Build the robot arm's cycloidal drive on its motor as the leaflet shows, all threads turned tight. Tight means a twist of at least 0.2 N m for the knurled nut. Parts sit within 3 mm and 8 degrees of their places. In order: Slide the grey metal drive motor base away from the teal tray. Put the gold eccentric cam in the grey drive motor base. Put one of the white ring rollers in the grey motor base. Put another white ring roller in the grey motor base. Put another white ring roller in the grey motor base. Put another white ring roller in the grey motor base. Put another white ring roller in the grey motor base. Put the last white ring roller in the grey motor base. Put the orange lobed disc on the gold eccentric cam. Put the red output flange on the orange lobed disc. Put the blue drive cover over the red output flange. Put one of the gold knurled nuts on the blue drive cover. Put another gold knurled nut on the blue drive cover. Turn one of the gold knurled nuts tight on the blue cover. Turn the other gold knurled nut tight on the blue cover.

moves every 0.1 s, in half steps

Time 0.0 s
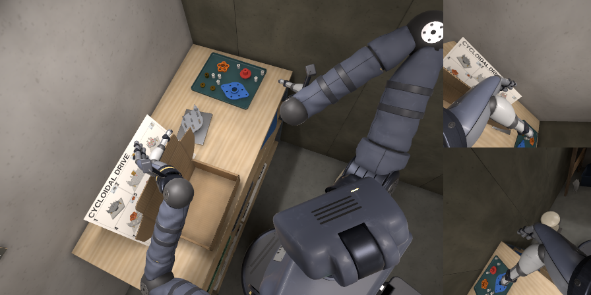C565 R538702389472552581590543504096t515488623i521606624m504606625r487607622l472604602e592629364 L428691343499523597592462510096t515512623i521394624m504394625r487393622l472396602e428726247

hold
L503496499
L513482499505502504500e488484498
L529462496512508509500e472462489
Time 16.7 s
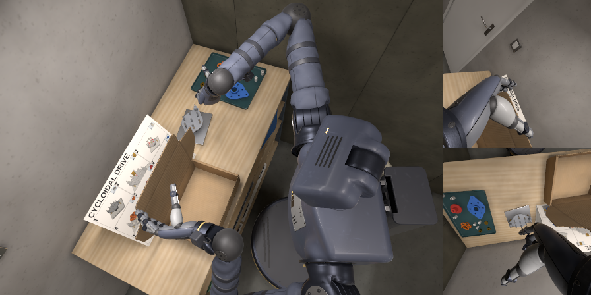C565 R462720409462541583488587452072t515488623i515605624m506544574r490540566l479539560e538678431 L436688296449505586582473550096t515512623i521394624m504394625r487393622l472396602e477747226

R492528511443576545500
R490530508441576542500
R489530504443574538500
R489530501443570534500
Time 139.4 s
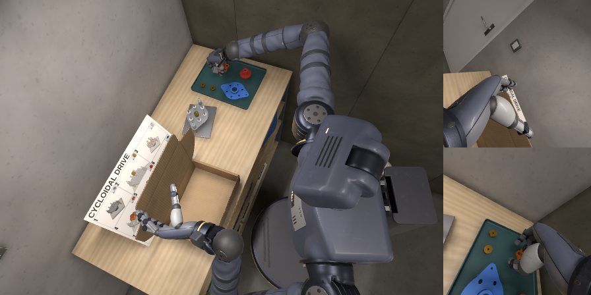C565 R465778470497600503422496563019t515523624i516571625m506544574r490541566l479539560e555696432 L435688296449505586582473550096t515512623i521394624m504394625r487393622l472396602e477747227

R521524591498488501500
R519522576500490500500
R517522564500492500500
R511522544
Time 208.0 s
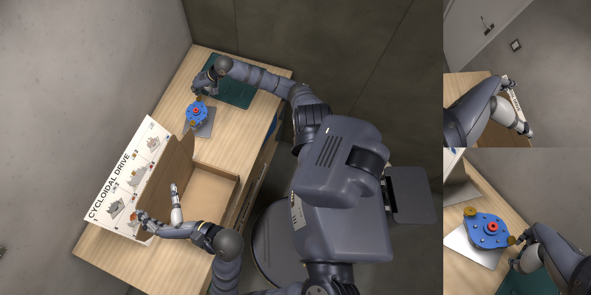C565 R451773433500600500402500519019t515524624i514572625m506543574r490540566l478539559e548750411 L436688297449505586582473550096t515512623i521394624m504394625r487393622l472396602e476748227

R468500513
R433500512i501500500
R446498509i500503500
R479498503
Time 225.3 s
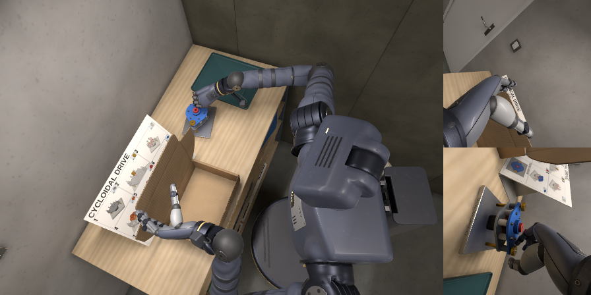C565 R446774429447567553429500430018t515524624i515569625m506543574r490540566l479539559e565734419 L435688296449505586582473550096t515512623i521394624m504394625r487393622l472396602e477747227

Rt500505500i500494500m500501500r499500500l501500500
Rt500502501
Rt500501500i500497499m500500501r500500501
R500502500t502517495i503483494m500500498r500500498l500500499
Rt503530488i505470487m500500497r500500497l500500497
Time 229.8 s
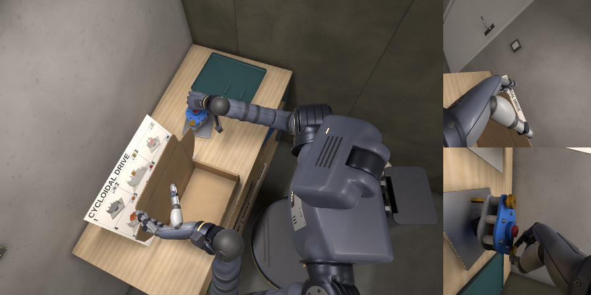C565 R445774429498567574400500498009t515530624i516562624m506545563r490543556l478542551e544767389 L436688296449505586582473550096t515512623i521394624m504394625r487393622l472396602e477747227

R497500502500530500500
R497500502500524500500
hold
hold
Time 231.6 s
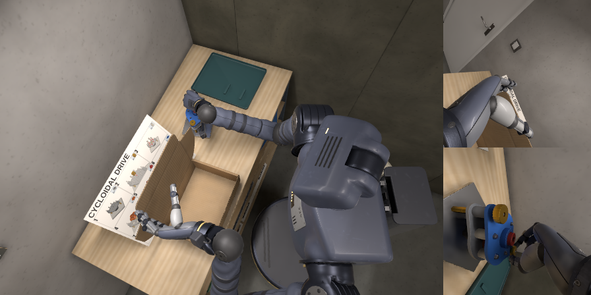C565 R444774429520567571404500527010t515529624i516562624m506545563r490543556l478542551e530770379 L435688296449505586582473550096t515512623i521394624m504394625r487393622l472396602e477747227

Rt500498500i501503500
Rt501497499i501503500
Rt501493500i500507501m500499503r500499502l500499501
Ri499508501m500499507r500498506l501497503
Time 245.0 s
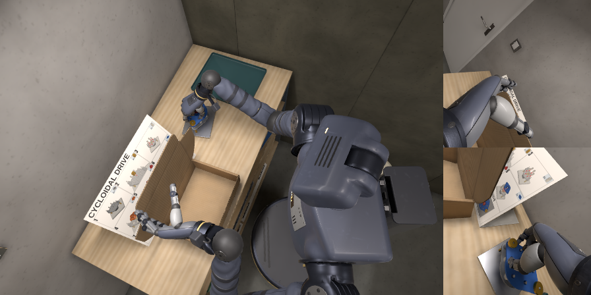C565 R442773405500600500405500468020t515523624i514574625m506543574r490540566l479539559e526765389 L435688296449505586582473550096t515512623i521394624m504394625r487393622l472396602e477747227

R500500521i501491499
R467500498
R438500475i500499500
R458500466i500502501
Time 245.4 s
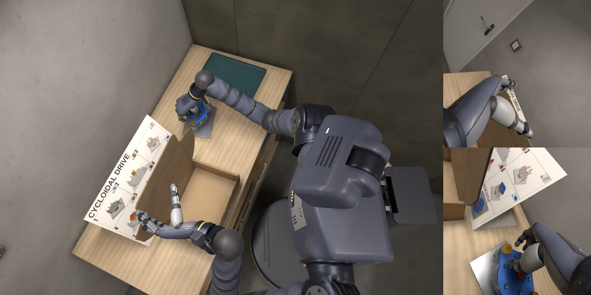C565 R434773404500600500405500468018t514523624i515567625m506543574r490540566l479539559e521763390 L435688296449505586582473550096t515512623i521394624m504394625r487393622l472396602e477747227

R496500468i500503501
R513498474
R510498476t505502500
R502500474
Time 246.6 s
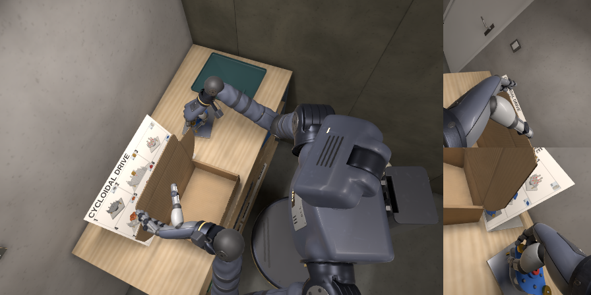C565 R444773397500600500405500468018t516524624i515570626m506543574r490540566l479539559e528767386 L436688296449505586582473550096t515512623i521394624m504394625r487393622l472396602e477747227

hold
Rt499499500
R503498501
R498498508
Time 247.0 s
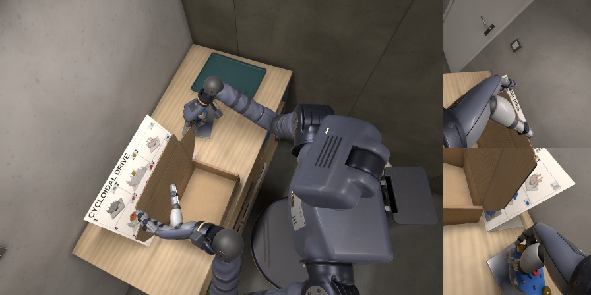C565 R444773397500600500405500468019t515523624i515570626m506543574r490540566l479539559e528767386 L436688296449505586582473550096t515512623i521394624m504394625r487393622l472396602e477747227

R487500518
R484500525
R489500529
R498500529i499497499
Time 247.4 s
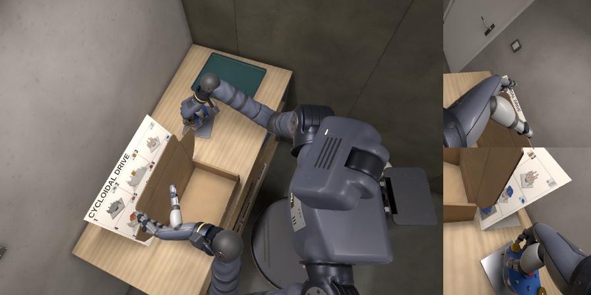C565 R441773401500600500405500468021t515523624i515575626m506543574r490540566l479539559e526765388 L435688296449505586582473550096t515512623i521394624m504394625r487393622l472396602e477747227

R506500527
R509500525i499493498
R509500525i500492498
R485502510i500493499
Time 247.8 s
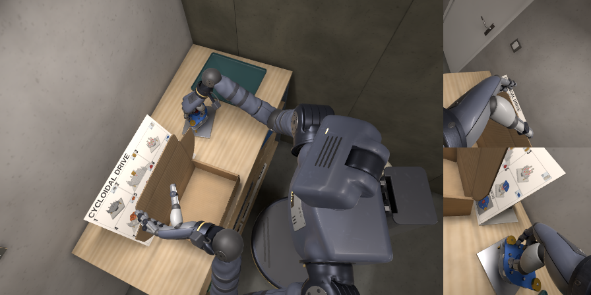C565 R442773407500600500405500468018t515523624i515569624m506543574r490540566l479539559e527764391 L436688296449505586582473550096t515512623i521394624m504394625r487393622l472396602e477747227

R448502488i501497500
R445500471i500501501
R479500466
R508498468
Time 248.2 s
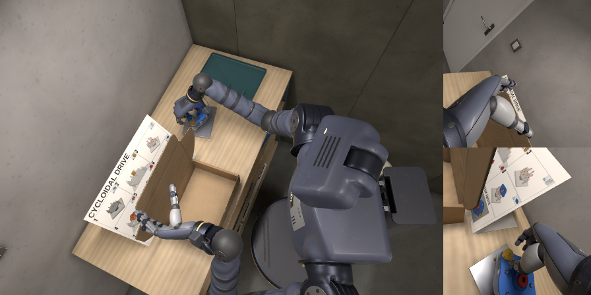C565 R434773401500600500405500468020t511522624i515570625m506543574r490540566l479539559e521763390 L435688296449506586582473550096t515512623i521394624m504394625r487393622l472396602e477747227

R513498474t502501500i500501500
R507498476t506502500
R497500474t507505500
R492500470t508507500
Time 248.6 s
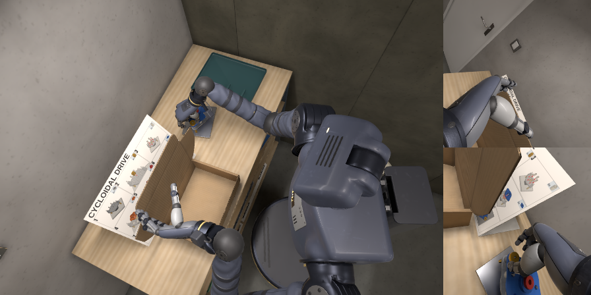C565 R436773398500600500405500468026t512516625i515571625m506543574r490540566l479539559e522765388 L436688297449505586582473550096t515512623i521394624m504394625r487393622l472396602e477747227

R492500470t507510499
R514500488t504512499e509510488
R552500515t500505499
R556500531t497499500
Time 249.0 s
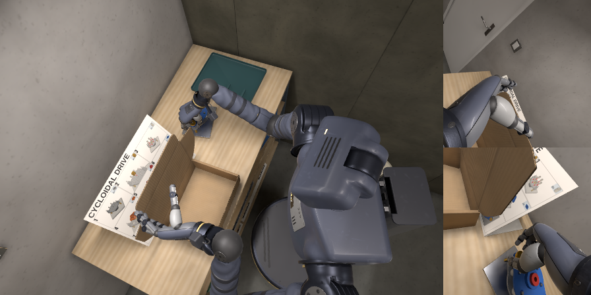C565 R441773396500600500405500468015t519527624i515571625m506543574r490540566l479539559e525767386 L435688296449505586582473550096t515512623i521394624m504394625r487393622l472396602e477747227

R523498533t496497500
R493500529
R488500527
R495502528i499495499
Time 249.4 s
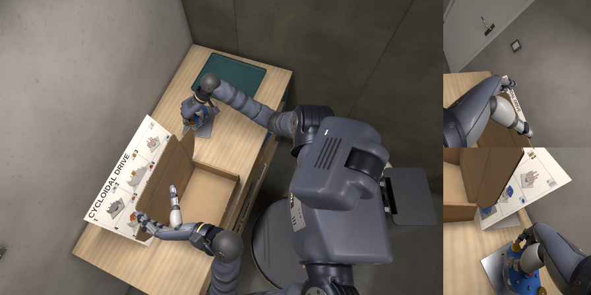C565 R441773401500600500405500468020t515524624i515575626m506543574r490540566l479539559e526765389 L435688296449505586582473550096t515512623i521394624m504394625r487393622l472396602e477747227

R504500528i499494499
R509500525i500493499
R506500524i500491499
R484500509i501492499
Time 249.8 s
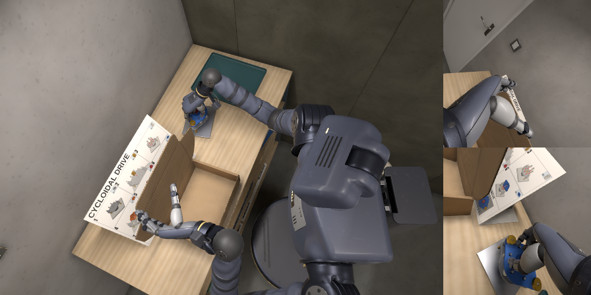C565 R442773407500600500405500468018t515524624i515569625m506543574r490540566l479539559e527764391 L436688296449505586582473550096t515512623i521394624m504394625r487393622l472396602e476747227

R447498486i501496500
R445500471i500501500
R479500466i500503500
R507500471i500503500
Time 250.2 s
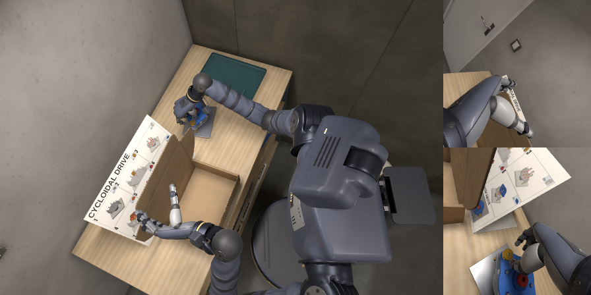C565 R434773402500600500405500469019t511522624i515569625m506543575r490540566l479539559e521763390 L435688296449506586582473550096t515512623i521394624m504394625r487393622l472396602e476747227

R513498474e508512482
R508498473t506501501
R498500471t507504500
R492500470t508506500
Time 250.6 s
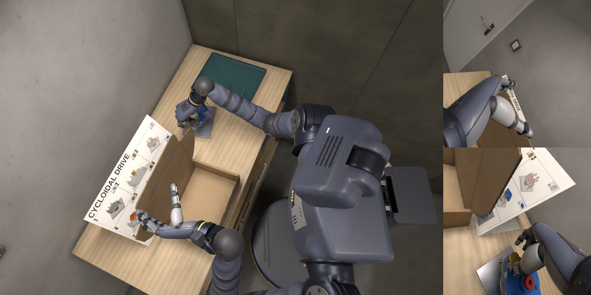C565 R436773397500600500405500468026t514516625i515570625m506543575r490540566l479539559e522765387 L436688296449505586582473550096t515512623i521394624m504394625r487393622l472396602e477747227

R492500473t507510499
R514500488t504511499
R552500515t500505499
R556500531t497499500
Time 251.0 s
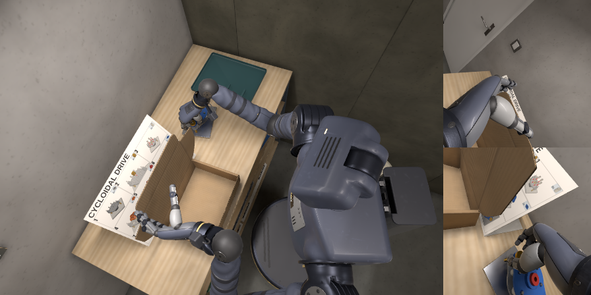C565 R442773396500600500405500468015t518527624i515570625m506543575r490540566l479539559e526766386 L435688296449505586582473550096t515512623i521394624m504394625r487393622l472396602e477747227

R523498533
R493500529
R488502527t499498500i499498500
R495502528
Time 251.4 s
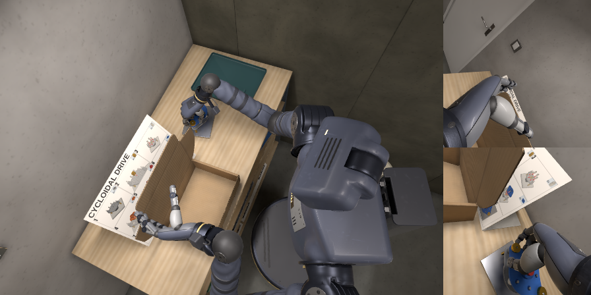C565 R441773401500600500405500468020t516524624i516575626m506543575r490540566l479539559e527765389 L435688295449505586582473550096t515512623i521394624m504394625r487393622l472396602e477747226

R504500528i499494500
R507500526i499492499
R506500524i500491499
R502500517i501492499
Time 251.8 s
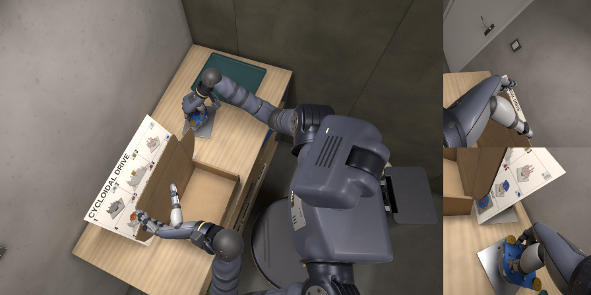C565 R443773407500600500405500468018t515523624i515569625m506543574r490540566l479539559e527764391 L436688296449505586582473550096t515512623i521394624m504394625r487393622l472396602e477747227

R500498509i501498500
Ri500502500
hold
hold
R465500483e469498490
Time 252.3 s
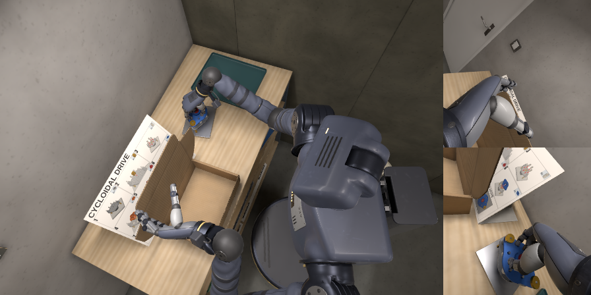C565 R443773408500600500405500468019t515523624i515570625m506543575r490540566l479539559e527764392 L435688296449505586582473550096t515512623i521394624m504394625r487393622l472396602e477747227

R437500469e447494483
R456500465
R495502466t501503500
R513500474
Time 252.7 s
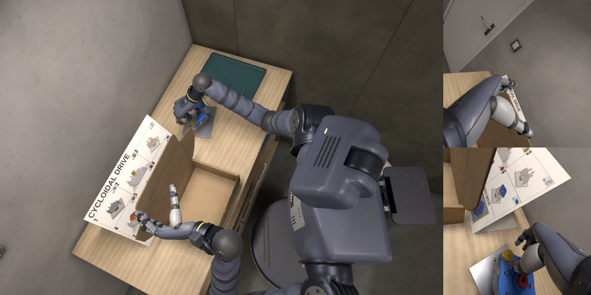C565 R434773402500600500405500468021t513521624i515570625m506543575r490540566l479539559e521763389 L435688296449506586582473550096t515512623i521394624m504394625r487393622l472396602e477747227

R511500475
R502500474t507504500
R493500472t508506500
R492500470t508509499
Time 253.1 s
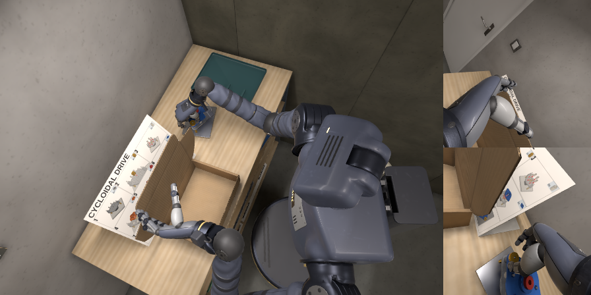C565 R436773397500600500405500468027t514515625i515570625m506543575r490540566l479539559e522765387 L436688296449505586582473550096t515512623i521394624m504394625r487393622l472396602e477747227

R500500475t505512499
R533500502t502510498
R562502525t498501500
R542500534t497498500
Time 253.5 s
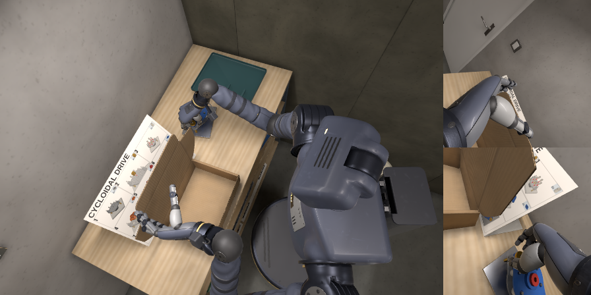C565 R439773395500600500405500468015t519527624i515570625m506543575r490540566l479539559e527766387 L435688296449505586582473550096t515512623i521394624m504394625r487393622l472396602e477747226

R506500531t497496501
R488500527
R490500528
R499500528t499499500i499495500
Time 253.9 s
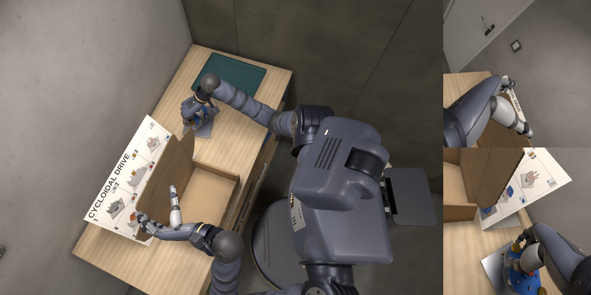C565 R441773401500600500405500468021t516524624i515575626m506543575r490540566l479539559e527765389 L435688296449505586582473550096t515512623i521394624m504394625r487393622l472396602e477747226

R508500527i500494500
R507500526i500492499
R499500519i501491499
R467500498i501493499e469496497
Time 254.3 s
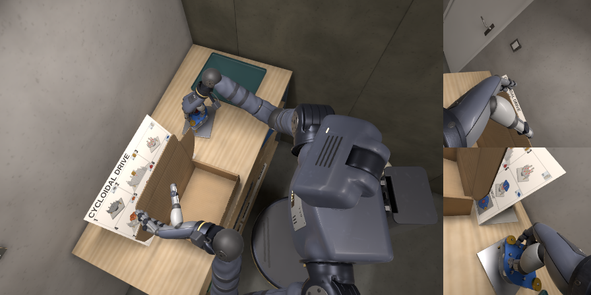C565 R442773407500600500405500468018t515523624i515569625m506543574r490540566l479539559e527764392 L436688296449505586582473550096t515512623i521394624m504394625r487393622l472396602e477747227

R439500477i500499500
R458500466i500502500
R495500466t501502500i500503500
R512498473
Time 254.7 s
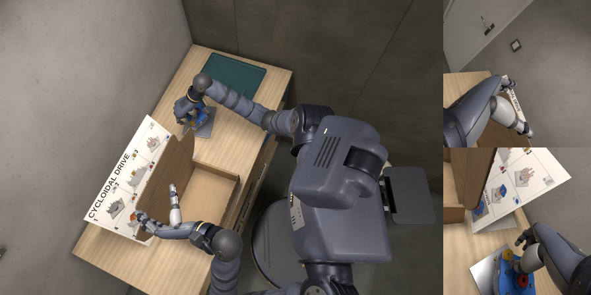C565 R434773401500600500405500468020t511521624i515569625m506543575r490540566l479539559e521764389 L435688296449506586582473550096t515512623i521394624m504394625r487393622l472396602e476747227

R511500475
R502500474t507504500
R494500473t508506500
R492500473t508509499
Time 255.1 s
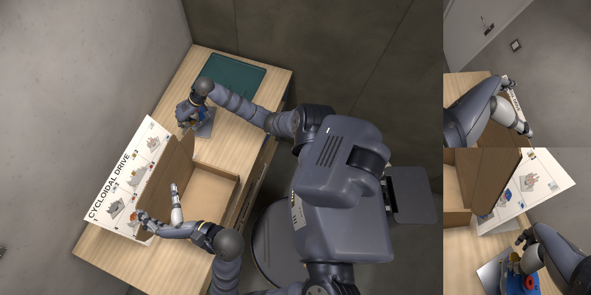C565 R436773397500600500405500468026t514516625i515570625m506543575r490540566l479539559e522765388 L436688296449505586582473550096t515512623i521394624m504394625r487393622l472396602e476747227

R498500476t505512498
R531498499t502510498
R561500523t498502500
R543500533t497497501
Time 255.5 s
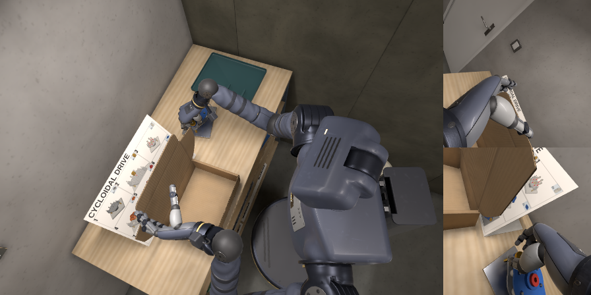C565 R441773396500600500405500468014t519528623i515570625m506543575r490540566l479539559e527766387 L435688296449505586582473550096t515512623i521394624m504394625r487393622l472396602e477747227

R506500531
R488500527t498497500
R489500529
R499502528t499499500i499495500e495496503
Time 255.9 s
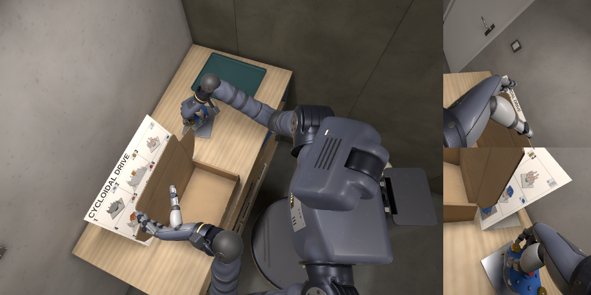C565 R441773401500600500405500468021t516524624i516575626m506543575r490540566l479539559e527765390 L435688296449505586582473550096t515512623i521394624m504394625r487393622l472396602e477747227

R507500526i499494499
R509500525i499492499
R500500521i500491499
R465500499i501493499
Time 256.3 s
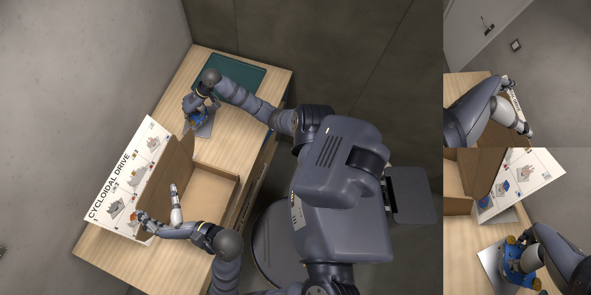C565 R442773407500600500405500468019t515523624i514569625m506543574r490540566l479539559e527764391 L436688296449505586582473550096t515512623i521394624m504394625r487393622l472396602e477747227

R439500477i501499500
R459500468i500502500
R496500468
R512498473i500502500
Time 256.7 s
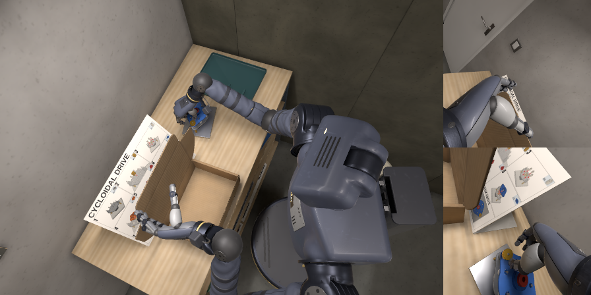C565 R435773402500600500405500468020t512522624i515569625m506543575r490540566l479539559e521763390 L435688296449506586582473550096t515512623i521394624m504394625r487393622l472396602e477747227

R511500474
R502500474t506504500
R494500473t507506500
R492500482t507509499
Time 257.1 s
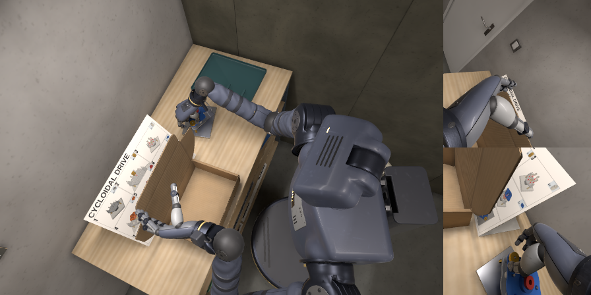C565 R436773397500600500405500468026t513516625i515570625m506543575r490540566l479539559e522765388 L436688296449505586582473550096t515512623i521394624m504394625r487393622l472396602e477747227

Rt505511499
Rt502512498
Rt500511498
Rt498510498
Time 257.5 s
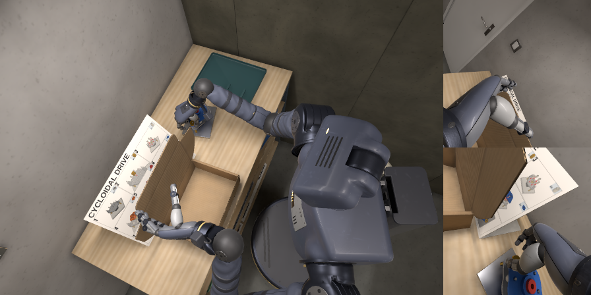C565 R435773396500600500405500468020t520522624i515570625m506543575r490540566l479539559e522765387 L436688296449505586582473550096t515512623i521394624m504394625r487393622l472396602e477747227

Rt497509498
R498498501t495507499
Rt494505499
Rt493504499
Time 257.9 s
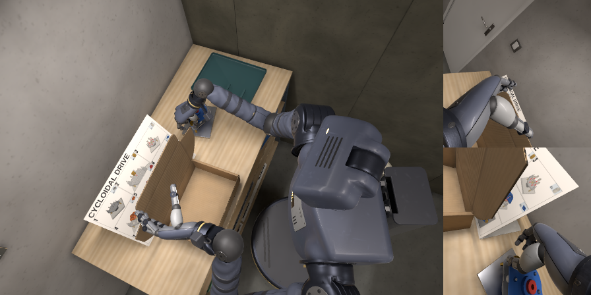C565 R435773396500600500405500468015t520526624i515570625m506543575r490540566l479539559e522765387 L436688296449505586582473550096t515512623i521394624m504394625r487393622l472396602e477747227

R498498501t493503499
R496498493t492502499
R503500489t492502500
R535500506t493502500
